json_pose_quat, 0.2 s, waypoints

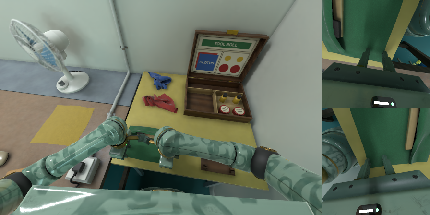R 279 -13 794, 1 0 -100, 99 -11 1, 35. L 300 169 796, -1 0 -100, -99 11 1, 34. Base. Head 3 54. Camera 133 4 1380, 58 3 -81, 5 -100 0
{"right": {"position": [0.279, -0.013, 0.794], "rotation": [0.003, 0.744, 0.668, 0.000], "gripper": 0.035}, "left": {"position": [0.300, 0.169, 0.796], "rotation": [0.004, 0.667, -0.745, -0.006], "gripper": 0.034}, "base": [0.000, 0.000, 0.000], "head": [0.051, 0.949]}

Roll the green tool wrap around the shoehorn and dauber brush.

{"right": {"rotation": [0.003, 0.744, 0.668, 0.001]}, "left": {"position": [0.301, 0.169, 0.795]}, "head": [0.053, 0.949]}
